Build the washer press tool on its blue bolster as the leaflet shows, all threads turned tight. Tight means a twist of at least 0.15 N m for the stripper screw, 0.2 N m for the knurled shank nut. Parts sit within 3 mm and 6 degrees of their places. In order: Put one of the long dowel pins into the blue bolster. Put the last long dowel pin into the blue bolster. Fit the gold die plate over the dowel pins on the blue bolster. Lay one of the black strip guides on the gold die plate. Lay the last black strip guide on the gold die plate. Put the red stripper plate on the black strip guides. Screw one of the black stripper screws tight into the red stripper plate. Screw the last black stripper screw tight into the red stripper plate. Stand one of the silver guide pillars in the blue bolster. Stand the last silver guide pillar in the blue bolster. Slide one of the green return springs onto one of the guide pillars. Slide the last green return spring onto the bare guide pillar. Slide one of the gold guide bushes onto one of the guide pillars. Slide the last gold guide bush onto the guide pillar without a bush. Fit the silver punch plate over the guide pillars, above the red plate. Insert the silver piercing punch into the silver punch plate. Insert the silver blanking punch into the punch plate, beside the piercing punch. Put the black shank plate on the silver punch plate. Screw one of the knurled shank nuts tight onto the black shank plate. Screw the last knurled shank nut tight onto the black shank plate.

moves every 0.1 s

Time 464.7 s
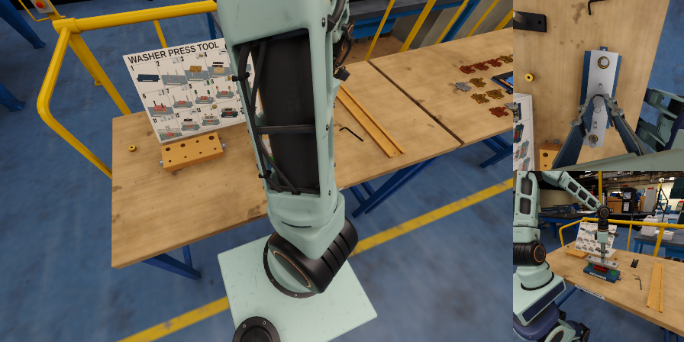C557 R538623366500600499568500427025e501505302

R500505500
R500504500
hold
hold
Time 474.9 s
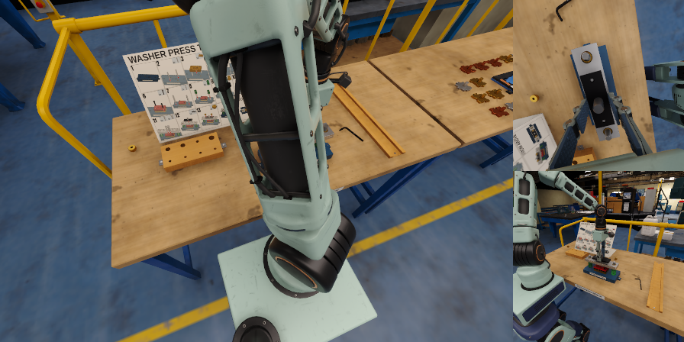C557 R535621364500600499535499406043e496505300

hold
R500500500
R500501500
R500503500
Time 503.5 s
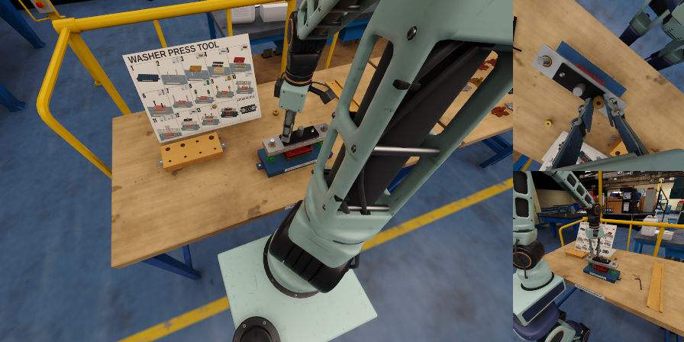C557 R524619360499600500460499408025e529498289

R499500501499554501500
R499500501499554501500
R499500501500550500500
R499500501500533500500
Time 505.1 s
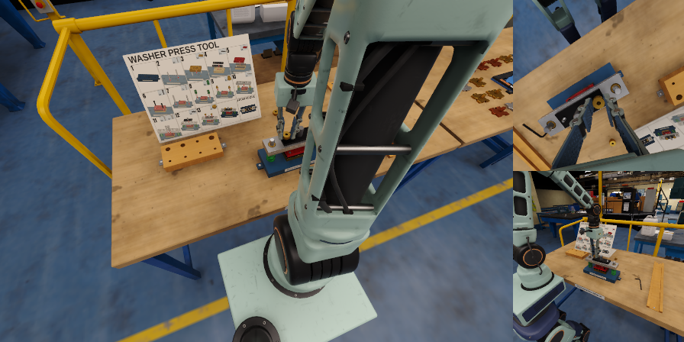C557 R523620360499600499400499493025e521498290

R500500501500485500510
R500500501501470500509
R500500500501458501500
R500500499500450500500
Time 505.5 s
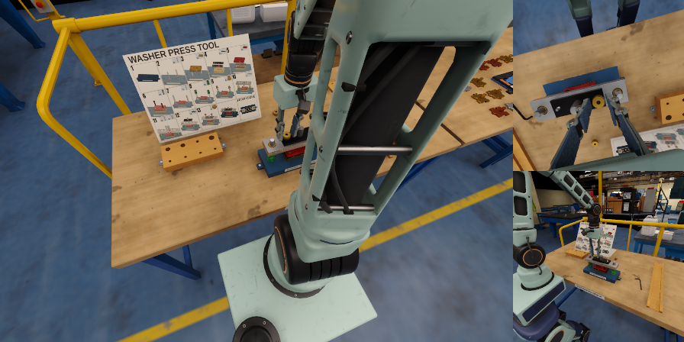C557 R523620360499600500411499455034e521498289

R500500500500448500500
R500500500500447500500
R500500500500446500500
R500500500501447500500
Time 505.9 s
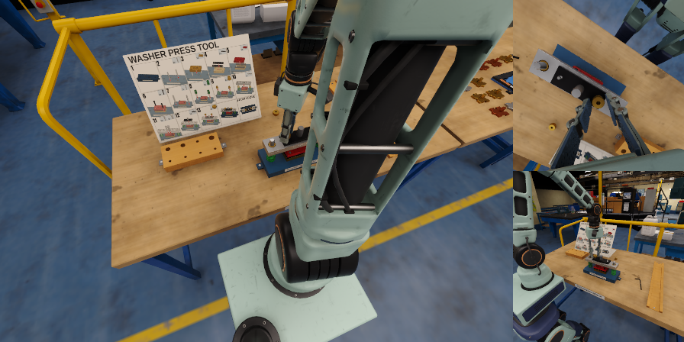C557 R523619360499600499470499405034e521498290

R500500500501447501500
R500500499500446500500
R500500500500446500500
R500500500500446500500
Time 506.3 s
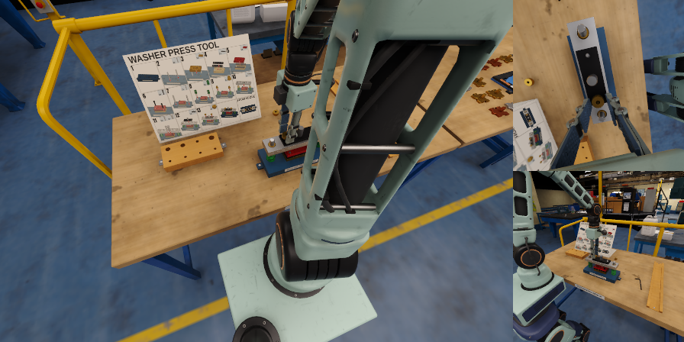C557 R523620360499600499548499412034e522498290

R500500500500447500500
R500500500501447500500
R500500500501446500500
R500500500500446500500
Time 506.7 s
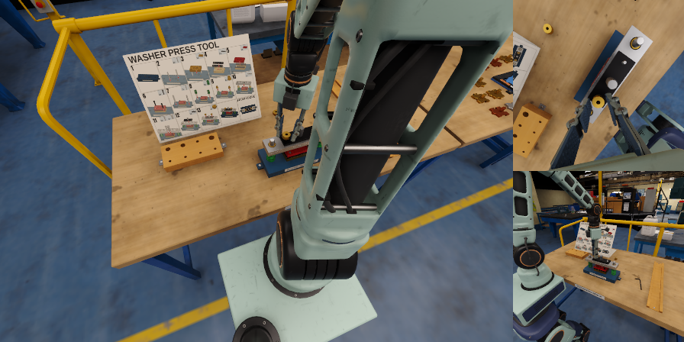C557 R523619360499600499596500473034e522498290

R500500500500446500500
R500500500500447500500
R500500500500447500500
R500500500500446500500
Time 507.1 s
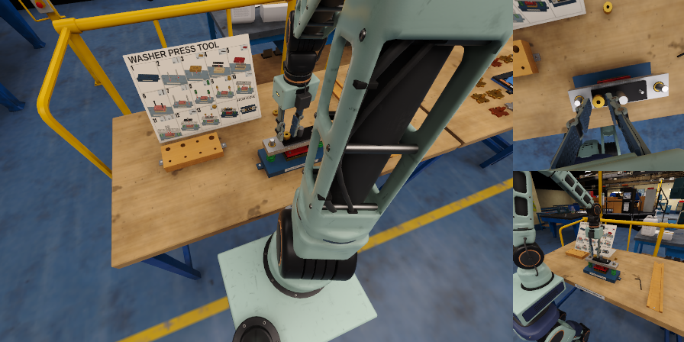C557 R523619360500600499586501551034e523498290

R500500500501446500500
R500500500501446500500
R500500500500447500500
R500500500500447500500
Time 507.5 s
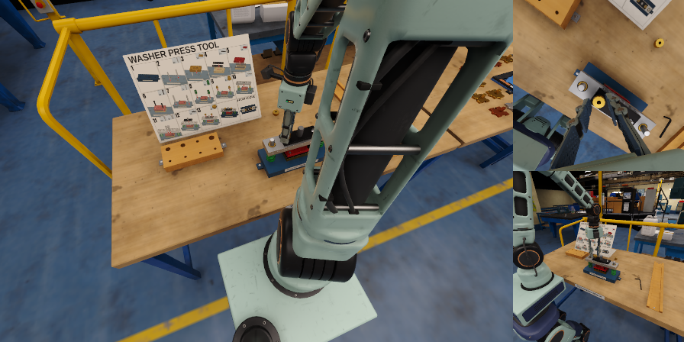C557 R523619360500600499523501597034e523498290

R500500500500446500500
R500500500500447500500
R500500500501447500500
R501500500501446501500
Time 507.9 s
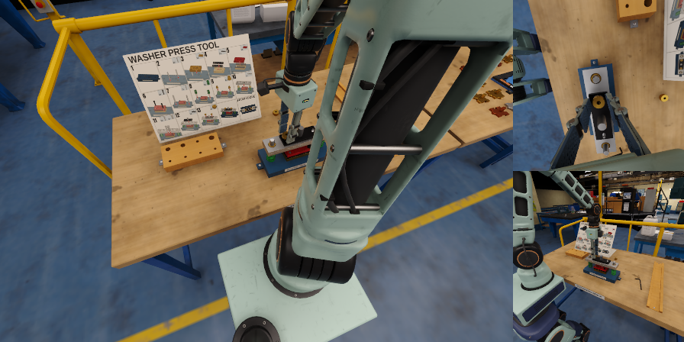C557 R523620360500600500446500584034e524498289

R500500500500447500500
R500500500500450500500
R500500500500467500500
R500500500500483500500
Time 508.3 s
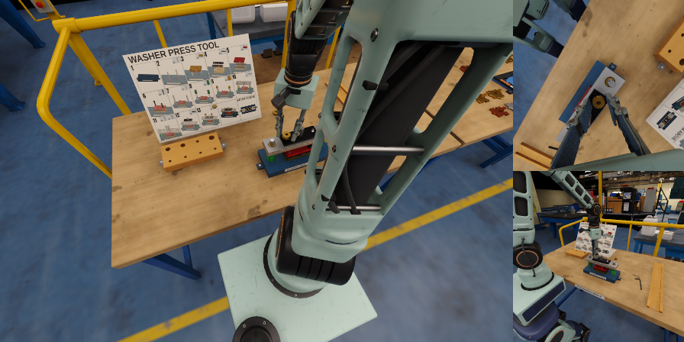C557 R523619360499600499405500531034e524498289

R500500500500492500500
R500500500500493500500
R500500500501493500500
R500500500501494500500
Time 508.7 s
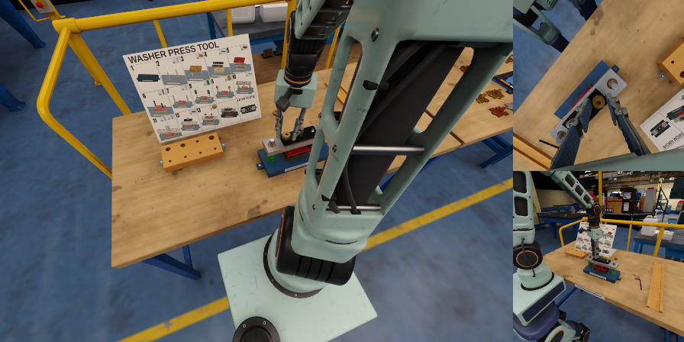C557 R523619360499600500402499519034e524498289

R500500500500494500500
R500501500499494500500
R500502500499493500500e509501502
R500501499500493500500e516501500
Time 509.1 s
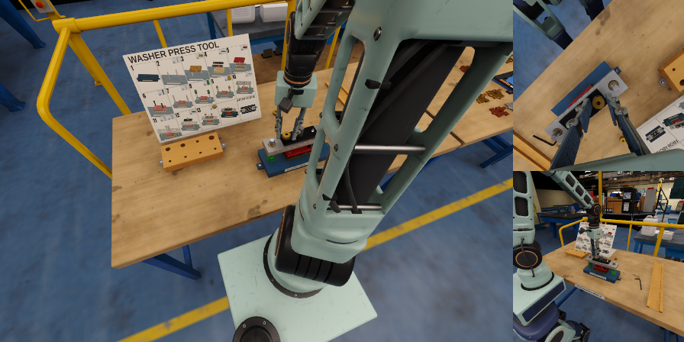C557 R523620360499600499400500510034e526498290

R501499500500494500500e518501499
R500499500500494500500e516501500
R499500501500493501500e516502500
R500500500500493501500e516502500
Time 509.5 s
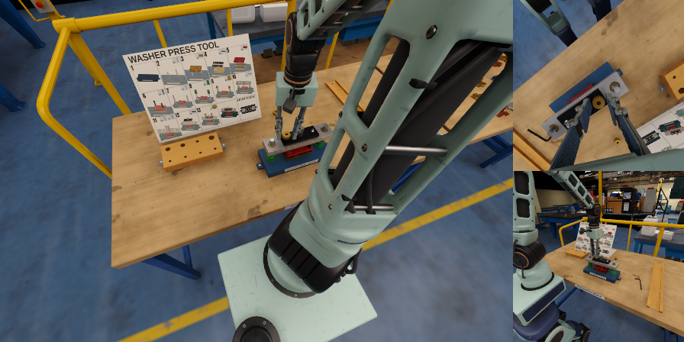C557 R523620360499600499400499500034e533499290

R500500500500494500500e515502500
R500500500500492500500e518503501
R500501499500484500500e535508503
R500501499500477501500e554515505
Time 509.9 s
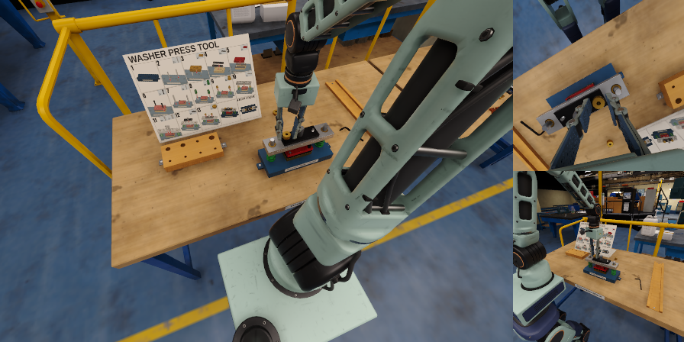C557 R524620360500600499401499484034e543501290

R500500500500473501500e565525508
R500499500500472501482e570535513
R500500500500473500500e570545517
R500500501501477500500e561550520
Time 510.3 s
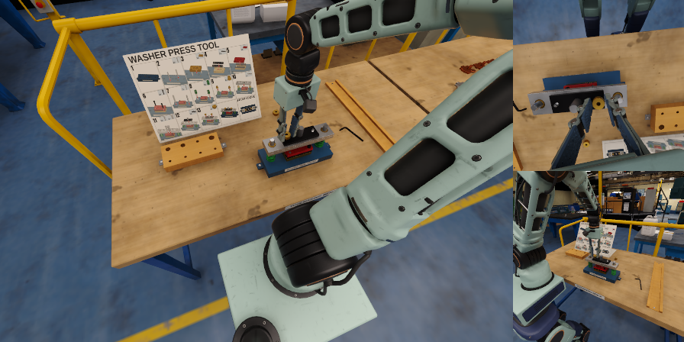C557 R524619360499600499416499446026e572515296

R499501501500487500500e536534514
hold
hold
R499501500500500501500
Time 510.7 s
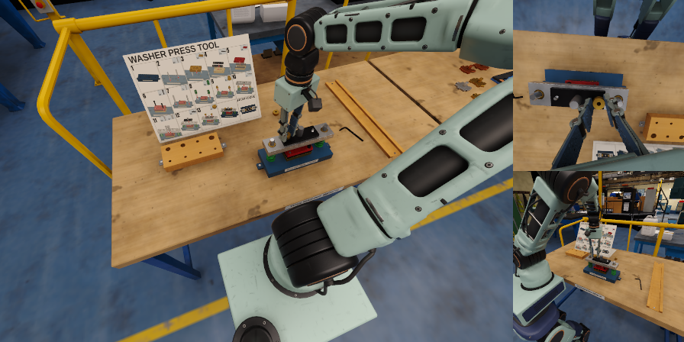C557 R524619360499600499423499436025e581524299

hold
hold
R499501501499515500500e504505503
R499501501499531500500
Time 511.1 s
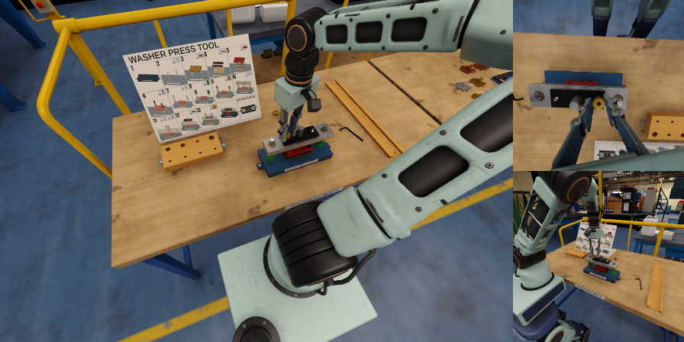C557 R524619360499600499418499443025e582525300

R499501501500542501500
R499501500500550500500
R500501501500554500500
R500501501500554500500
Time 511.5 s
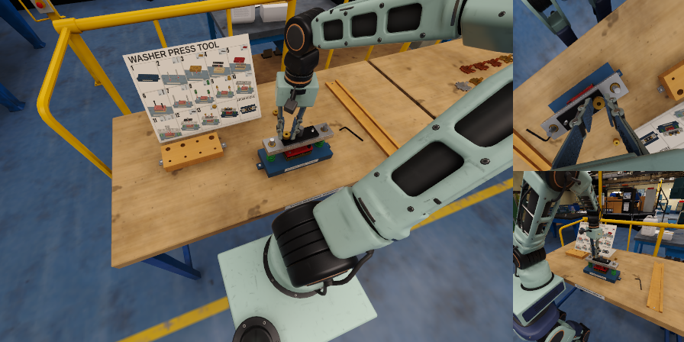C557 R523619360499600500400499510025e573516296

R501501501500554500500
R501501501499554500500e460475491
R501501501499554500500
R502501501500554499500
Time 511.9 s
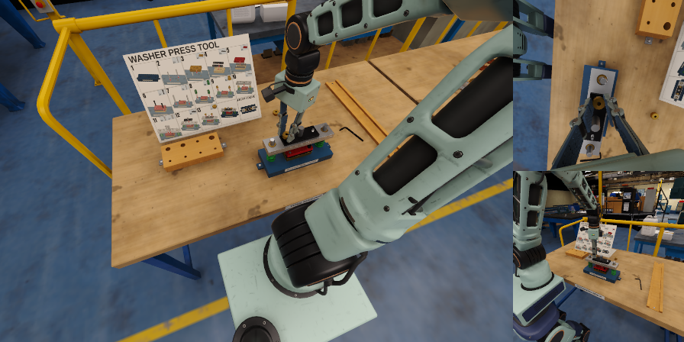C557 R523619360498600500437499578025e558506292

R502501501499555498500
R502501500499555499500
R502501500499555499500
R503500499499554499500e479494499
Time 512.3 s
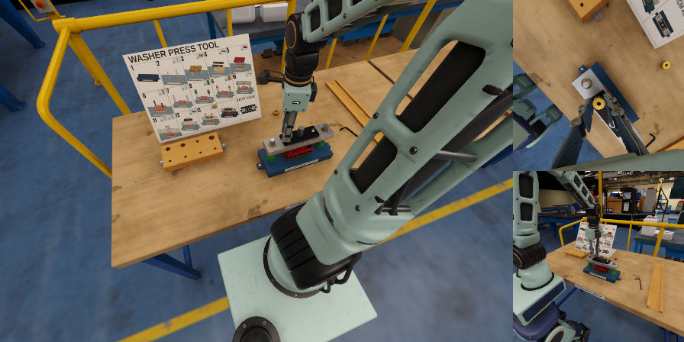C557 R523619361499600500513500599025e544501290

R502500499499554499500
R502500499499554500500
R501500499499555500500
R501500498499554500500
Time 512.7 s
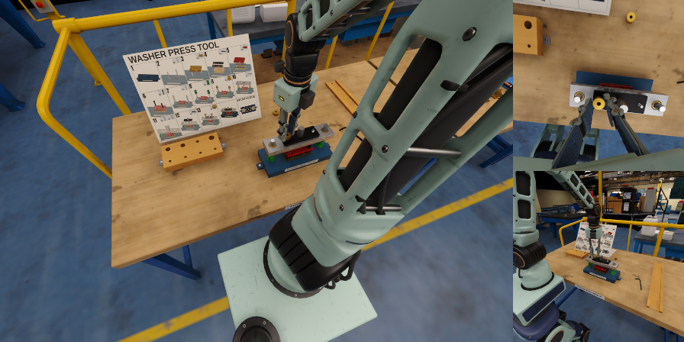C557 R523620361500600500581500559025e537499290

R501500498499554501500
R500500498499554501500
R499501498499555501500
R499501499499554501500
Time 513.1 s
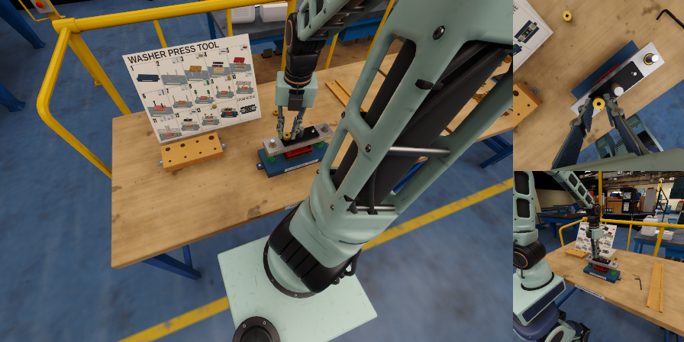C557 R524620361500600500598500483025e533499289

R499500499499554501500e499501501
R498500499499554501500
R498500499499554501500
R498500499500554501500
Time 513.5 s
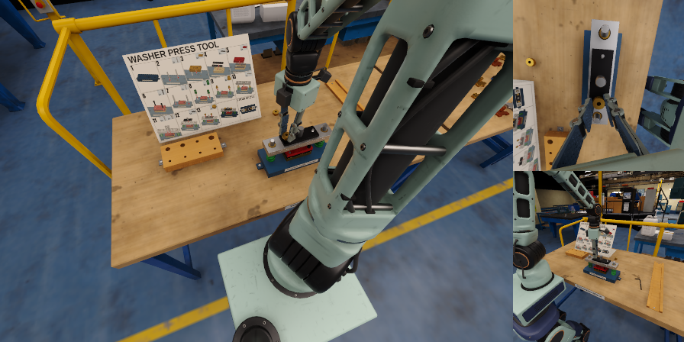C557 R524620361500600499557499418025e531499290

R498500499500555501500
R497500500500554501500
R497500500500554501500
R497500501500554500500
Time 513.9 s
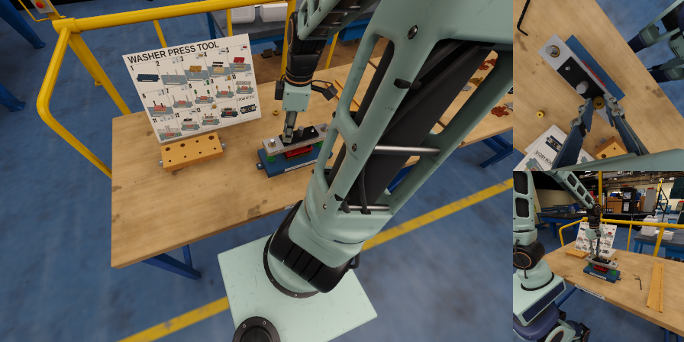C557 R524620360499600499480499402025e529498290

R497500501500554501500
R498501501500553501500
R498501501500554501500
R498501501500551500500
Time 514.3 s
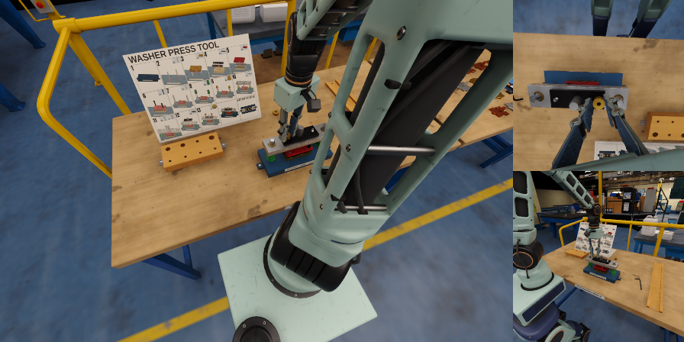C557 R524620360499600499415499447025e528498290

R499501502500534501500
R499501502500516501500e504500501
R499501502500508500500
R500501501500506500500e497500500
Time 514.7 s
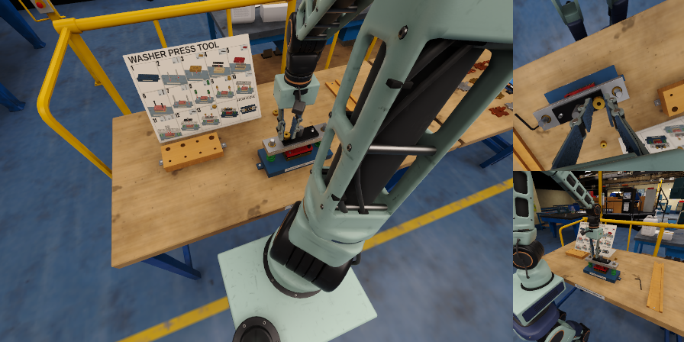C557 R523620360499600499402499479025e528498290

R500501501500506500500e491500500
R500501502501506500500e489499500
R500501502501506500500e488499501
R500501502500507500500e487500501
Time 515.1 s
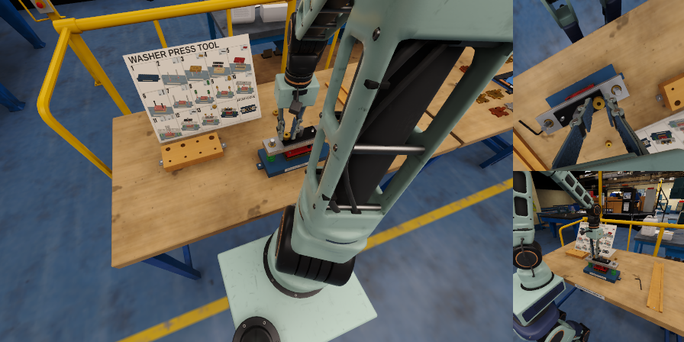C557 R523620360499600499401499487025e524498290

R500500502501506500500e488501500
R500500502501503500500
hold
hold
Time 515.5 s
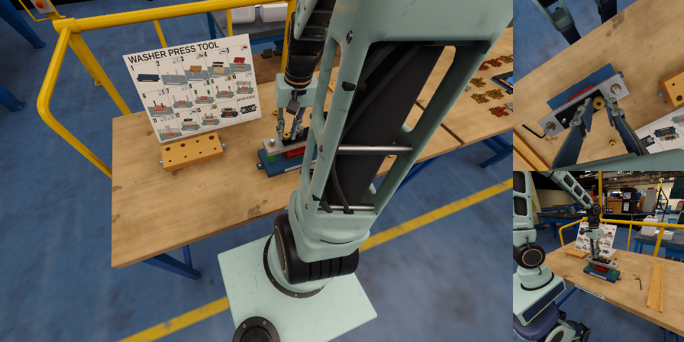C557 R523620360499600499400499493025e521498290

R500500502501486500510
R500500502501470500509
R500500502501458501500
R500500501501450501500
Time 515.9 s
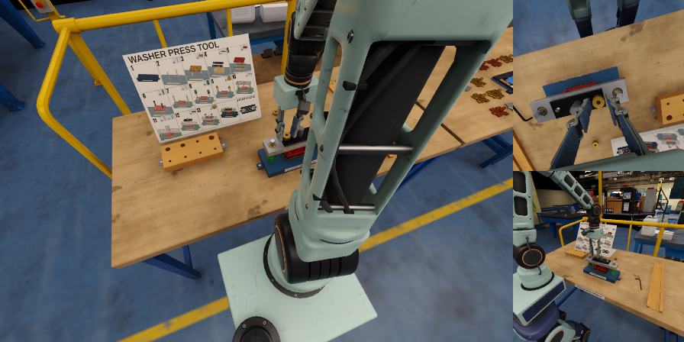C557 R523620360499600499410498456035e521498290

R500500500501447500500
R500500500500447500500
R500500500500446500500
R500500500501446500500
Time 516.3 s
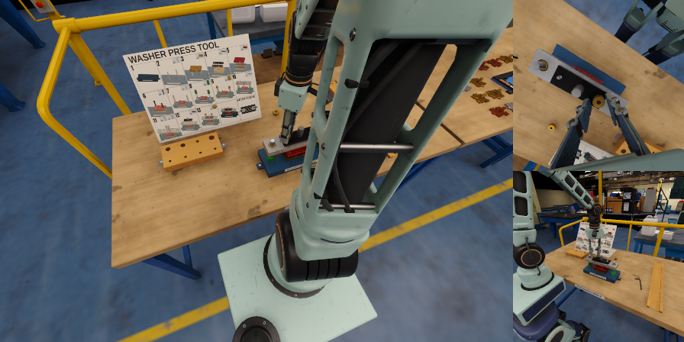C557 R523620360498600499470498405034e522498290

R500500500501447501500
R500500500500447501500
R500500500500447500500
R500500500501446500500
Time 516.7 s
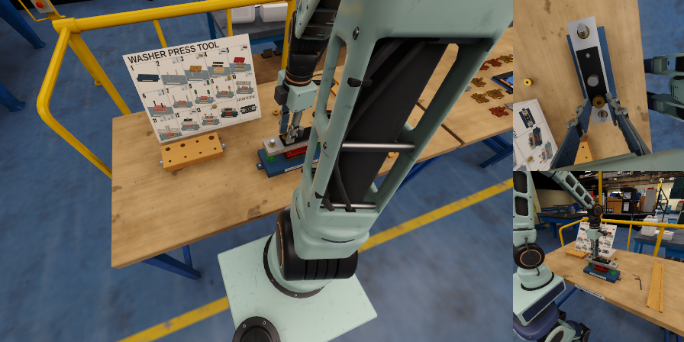C557 R523620360498600498548499412034e522498290

R500500500501447500500
R500500500501447500500
R500500500500447500500
R500500500500446500500
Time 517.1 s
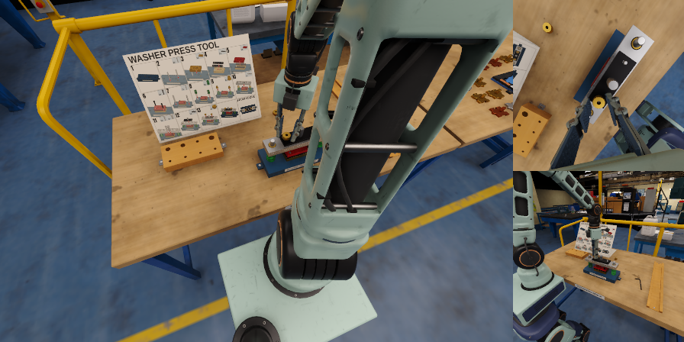C557 R523620360499600498596500473034e523498290

R500500500500446500500
R500500500501447501500
R500500500501447501500
R500500500500447500500
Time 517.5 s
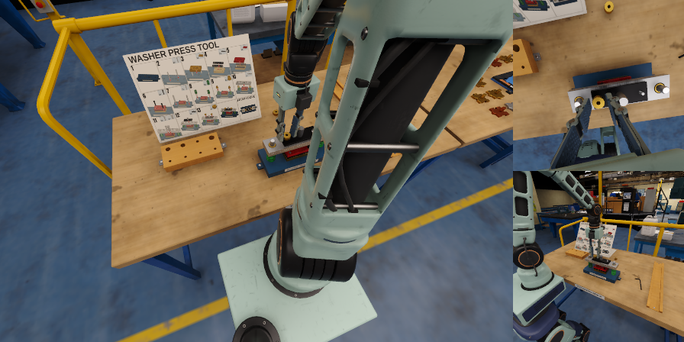C557 R523620360499600498586502551034e523498290

R500500500500447500500
R500500500501446500500
R500500500501447500500
R500500500501446500500
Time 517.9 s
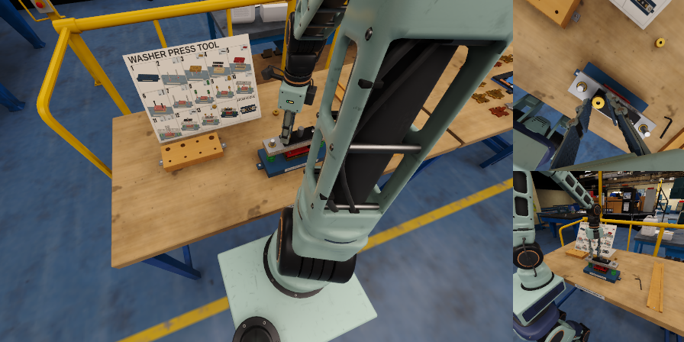C557 R523620360500600499523501597034e524498290

R500500500500447500500
R500500500500446500500
R500500500501446500500
R500500500501446501500
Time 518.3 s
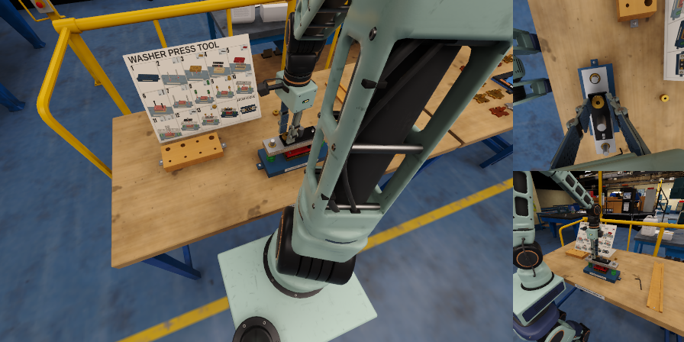C557 R523620360500600499446500584034e524498290

R500500500500446500500
R500500500500450500500
R500500500500467500500
R500500500501483500500
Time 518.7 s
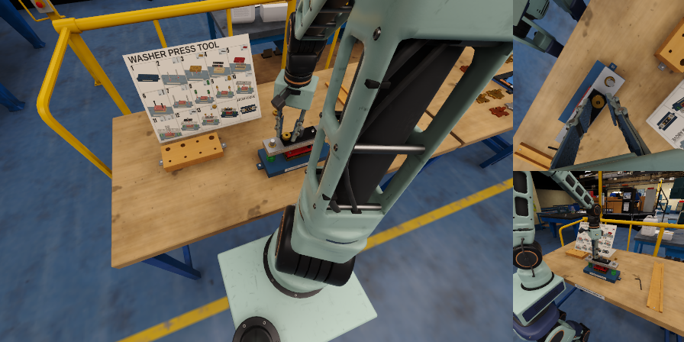C557 R523620360499600499405500531034e525498290

R500500500501492500500
R500500500500494500500
R500500500500493500500
R500500500500493500500
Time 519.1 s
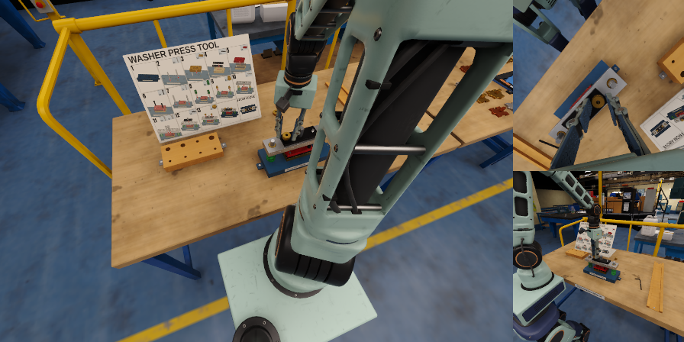C557 R523620360499600500402500519034e525498289

R500500499500493501500
R500501500500494500500e505501501
R500501500499494500500e511501502
R500500500500493500500e515501501
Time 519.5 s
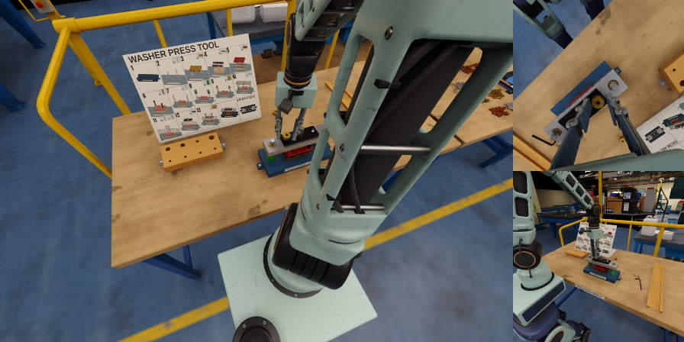C557 R523620360499600499400499509034e527498290

R501500500500493500500e516501500
R500500499500493500500e517502500
R500500500500493501500e517502500
R500500500500493501500e516502500
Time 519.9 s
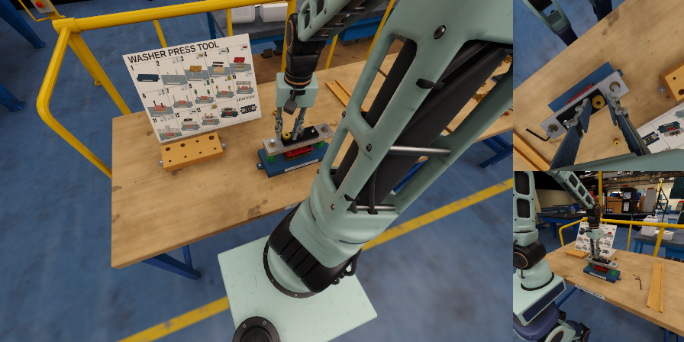C557 R524620360499600499400499499034e534499290

R500500501500493500500e516503501
R499500500500488500500e527506502
R499500499500479500500e547512504
R501500499500474501500e563521507
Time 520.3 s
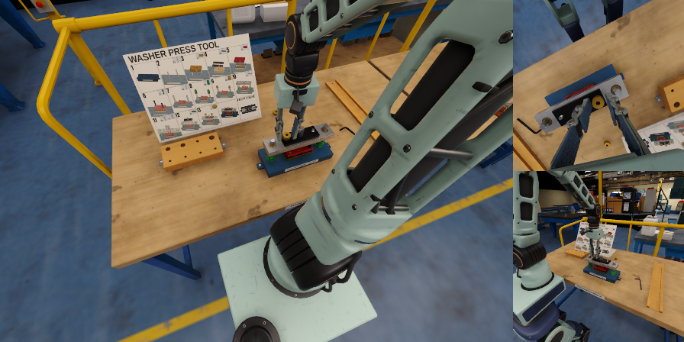C557 R523620360499600499402499479034e547502291

R501500500500472501482e570532511
R500500501500473501500e570542515
R499500501500474500500e568552520
R499500501501482500500e548543517
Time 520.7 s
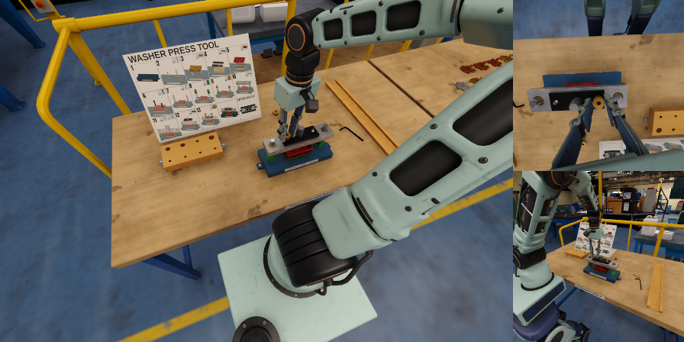C557 R524620360499600499419499441026e576519297

hold
R499501500
hold
hold
